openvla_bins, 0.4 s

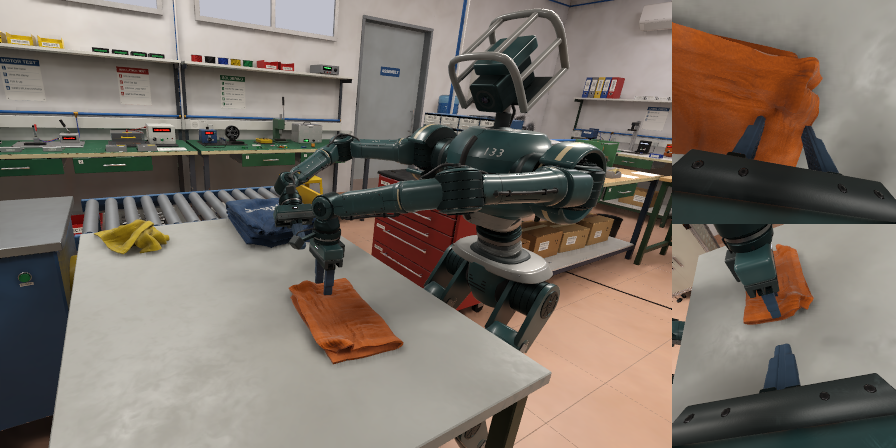R -97 57 1037, 27 86 -44, -92 8 -39, 0. L -32 155 932, -6 94 32, -38 -32 87, 51. Base. Camera 1274, 6 -94 -33

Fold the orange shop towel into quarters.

128 128 128 128 128 128 0 128 131 129 128 128 128 118 128 128 128
